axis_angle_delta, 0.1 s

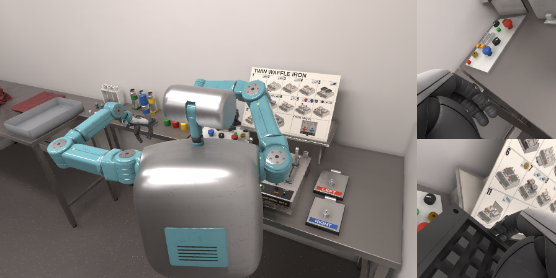R 560 -44 215, -1 0 -100, 45 -89 0, 96, tips 15 -18 120, 21 112 121, 4 112 123. L 489 340 169, 0 0 -100, -77 64 0, 29, tips 15 -25 125, 24 -68 125, 7 -69 125. Base. Camera -677 -145 909, 83 12 -54, 9 -99 -9

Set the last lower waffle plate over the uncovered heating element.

right position: 0.5 0.4 -2.1; rotation: 0.52 -0.57 -0.63 0.9; thumb: 0.0 2.4 0.5; index: 0.0 -1.7 0.5; middle: 0.0 -1.0 0.2
left position: 0.0 -0.1 0.1; gripper: 2.9; thumb: 0.0 0.0 0.0; index: 0.0 0.1 0.0
base: 0.0 0.0 0.0
